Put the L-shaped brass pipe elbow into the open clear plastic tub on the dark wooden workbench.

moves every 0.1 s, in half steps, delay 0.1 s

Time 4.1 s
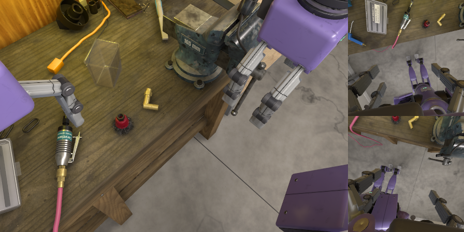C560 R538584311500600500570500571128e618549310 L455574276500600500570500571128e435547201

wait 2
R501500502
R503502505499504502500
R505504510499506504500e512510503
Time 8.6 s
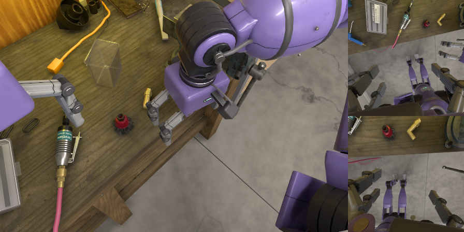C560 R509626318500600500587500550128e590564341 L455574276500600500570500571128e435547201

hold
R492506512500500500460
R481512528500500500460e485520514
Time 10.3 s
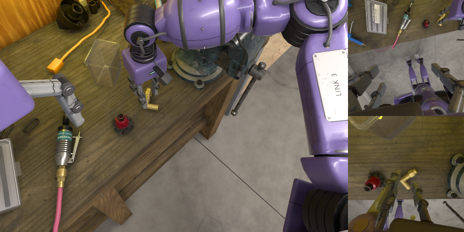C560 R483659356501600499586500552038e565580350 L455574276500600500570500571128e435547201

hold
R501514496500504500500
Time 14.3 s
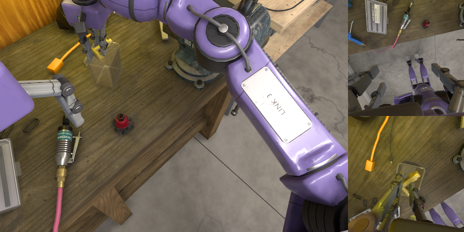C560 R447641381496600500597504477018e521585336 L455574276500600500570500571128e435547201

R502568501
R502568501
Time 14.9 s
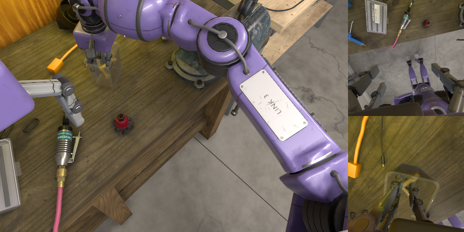C560 R447661381497600500597503478018e523593340 L455574276500600500570500571128e435547201

R498512499500500500504
hold
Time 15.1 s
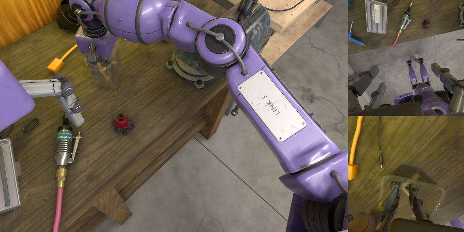C560 R447663381497600500597503478018e523593340 L455574276500600500570500571128e435547201

hold
hold
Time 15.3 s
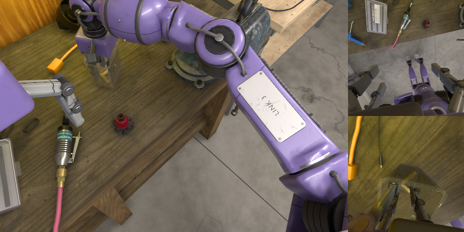C560 R447663381497600500597503478026e523593340 L455574276500600500570500571128e435547201

hold
hold
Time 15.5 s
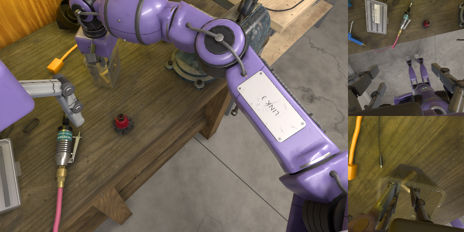C560 R447663381497600500597503478027e523593340 L455574276500600500570500571128e435547201

R502498501502500501495
hold
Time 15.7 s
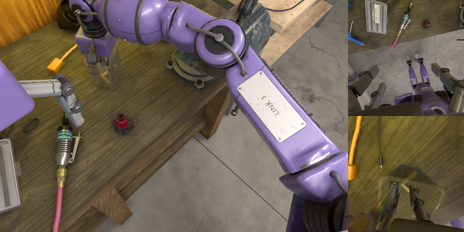C560 R447663381496600501597504478022e523593340 L455574276500600500570500571128e435547201

hold
hold
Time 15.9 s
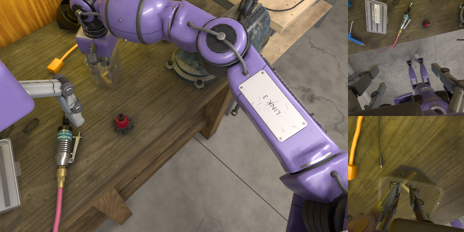C560 R447663381496600501597504478022e523593340 L455574276500600500570500571128e435547201

R498488499
R498472499
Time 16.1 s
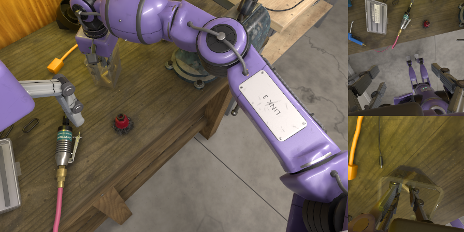C560 R447663381497600501597504478022e523593340 L455574276500600500570500571128e435547201

R500448500
R500430500
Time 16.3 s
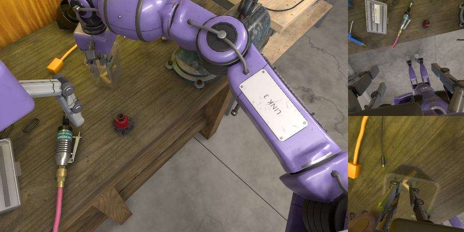C560 R447657381496600501597504478022e523590339 L455574276500600500570500571128e435547201

R498414499
R499410498
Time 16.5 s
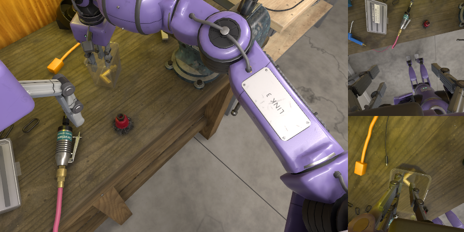C560 R447647381496600501597504478022e523587338 L455574276500600500570500571128e435547201

R504410495
R512416489498500499523
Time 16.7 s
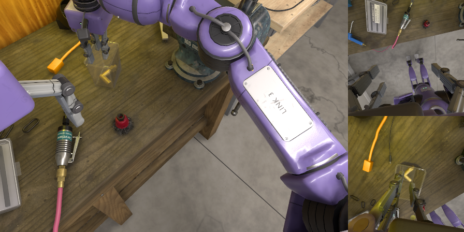C560 R447637380496600501597504478022e522583336 L454574276500600500570500571128e435547201

R520426483
R525438480
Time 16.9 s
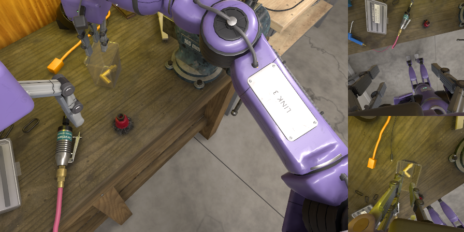C560 R449629378496600500597504478022e524578336 L454574276500600500570500571128e435547201

R520454483
R512470487
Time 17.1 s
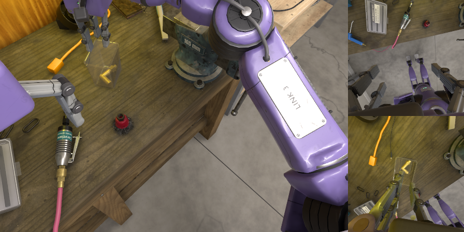C560 R451624377496600500597504478027e526576336 L455574276500600500570500571128e435547201

R504488493
hold
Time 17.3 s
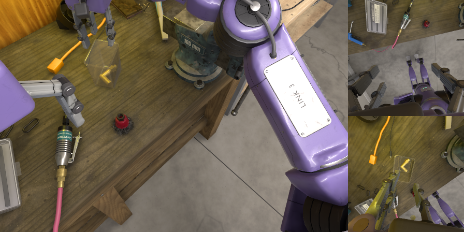C560 R452622375496600500597504478045e529573337 L455574276500600500570500571128e435547201

R500500500
hold
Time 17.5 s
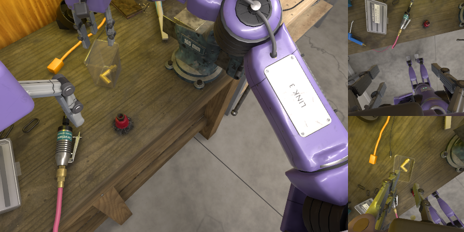C560 R452622376496600500597504478045e528573337 L455574276500600500570500571128e435547201

hold
hold
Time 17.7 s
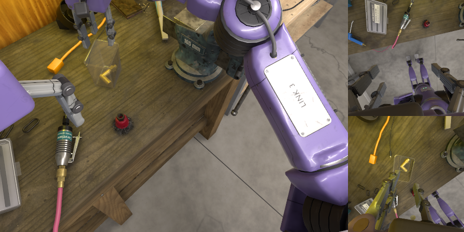C560 R452622375496600500597504478045e528573337 L455574276500600500570500571128e435547201

hold
hold
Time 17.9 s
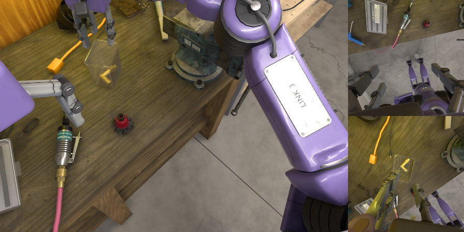C560 R452622375496600500597504478045e528573337 L455574276500600500570500571128e435547201

hold
hold
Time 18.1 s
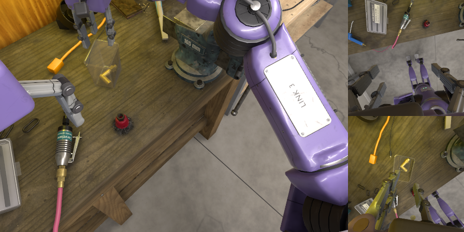C560 R452622375496600500597504478045e528573337 L455574276500600500570500571128e435547201

done
